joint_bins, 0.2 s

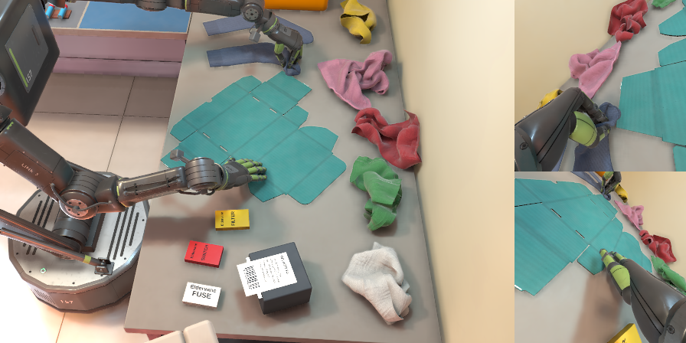R joints 39 11 -10 71 43 -83 -46, 587 -162 749, 1 0 -100, 58 82 0, 30, tips 56 104 75, 27 143 97, 4 153 102, -18 145 97, -39 120 88. L joints 69 25 -58 31 64 -42 -6, 730 321 776, 9 0 -100, -99 10 -9, 0, tips 15 -29 123, 21 -43 123, 5 -44 124, -12 -47 122, -28 -49 109. Torso joints 339. Base. Camera 698 -933 1853, -3 61 -79, 100 6 0

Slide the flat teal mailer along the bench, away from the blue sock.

127 128 128 127 128 129 127 39 128 128 128 128 128 128 128 128 128 128 128 128 128 128 128 126 131 129 133 127 131 129 0 128 128 128 128 128 128 128 128 128 128 128 128 128 128 128 128 128 128 128
